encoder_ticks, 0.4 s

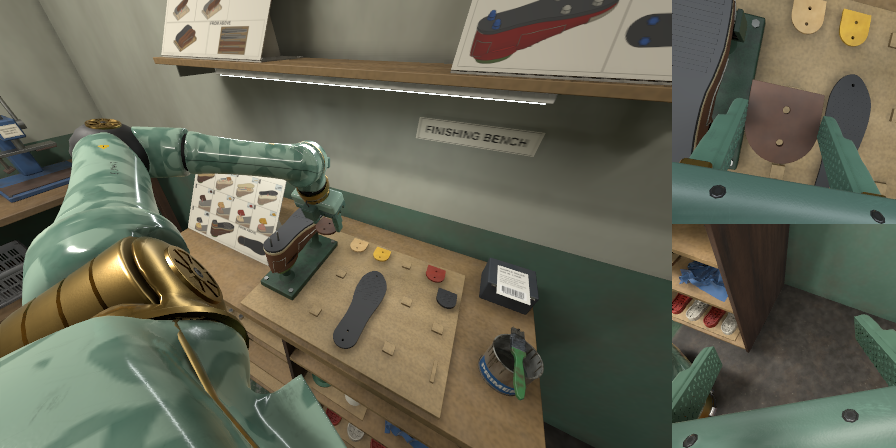R joints -45 48 28 106 125 -53 98, 310 -425 66, 60 53 -61, 77 -60 24, 110. L joints 26 97 -29 120 95 -78 -103, 409 481 228, 35 15 -93, 38 -93 -1, 58. Torso joints 364. Base. Head 52 37. Camera 110 68 614, 49 62 -61, 78 -62 0
1541,2600,2369,3256,3470,1450,3163,110,2346,3151,1714,3415,3125,1165,873,58,364,0,0,2048,2635,2474

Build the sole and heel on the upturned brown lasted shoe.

1541,2601,2369,3257,3468,1451,3164,110,2469,3434,1473,3483,3216,1435,649,45,364,0,0,2048,2634,2474
